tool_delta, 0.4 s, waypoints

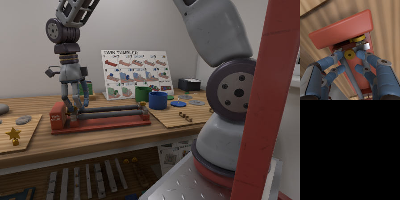R -252 209 617, 11 99 -1, 1 0 100, 29, tips 18 -23 146, 18 22 147, -18 19 145, -18 -19 145. Base. Camera 290, 1 28 96, 100 -3 0

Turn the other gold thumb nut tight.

R506513500491504404499t500500500i500500500m500504501r500497501 B500500500
